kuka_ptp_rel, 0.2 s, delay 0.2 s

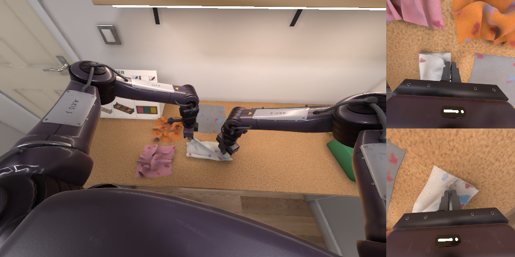R joints 93 12 -127 86 -53 5 26, 473 -62 18, 0 0 -100, -66 -75 0, 6. L joints 91 28 -115 88 -65 3 72, 491 137 54, -4 -1 -100, 98 20 -4, 2. Torso joints 746. Base. Camera 128 19 668, 57 15 -81, 26 -97 0

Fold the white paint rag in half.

R: PTP_REL {A1 -0.16, A2 -0.34, A3 0.03, A4 -0.57, A5 -0.01, A6 0.19, A7 -0.12}
R: GRIP(1.2)
L: GRIP(0.8)
